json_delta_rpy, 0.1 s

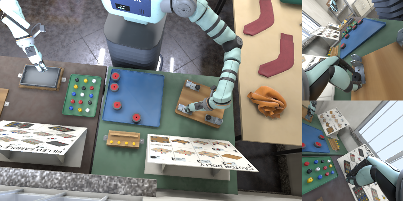R 469 -298 219, 14 10 -98, 81 57 17, 0, tips 12 34 104, 18 42 105, 4 41 105. L 439 400 41, -1 1 -100, -38 93 1, 16, tips 13 -20 105, 13 -59 105, 5 -36 57. Base. Camera 794 206 1065, -33 -2 -94, -22 97 6

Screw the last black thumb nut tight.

{"left": {"position": {"x": -0.2, "y": 0.1, "z": 0.4}, "rotation": {"roll": 0.0, "pitch": 0.1, "yaw": 12.0}, "grip": 0.15, "thumb": {"thumb_x": 0.1, "thumb_y": -2.0, "thumb_z": 0.0}, "index": {"index_x": 0.0, "index_y": 1.6, "index_z": 0.0}}}
